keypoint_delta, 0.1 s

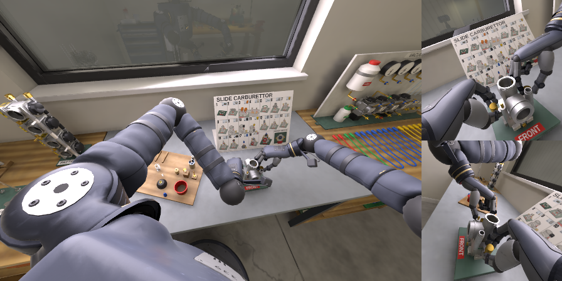R 226 551 331, -31 93 -18, -91 -24 34, 13, tips 15 29 124, 24 57 125, 7 57 126, -10 40 66, -21 39 60. L 130 550 312, 32 91 25, 8 24 -97, 12, tips 16 -32 125, 24 -60 126, 6 -60 125, -10 -40 65, -21 -40 59. Base. Head 32 48. Camera 633, 0 74 67, 100 0 0

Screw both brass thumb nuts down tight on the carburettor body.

R506500486475496525505502526t503525492i497488495m499489494r500500498l501500498 L491500513509497487522502463t501474489i498514495m499512495r500500497l501500498 B500500500
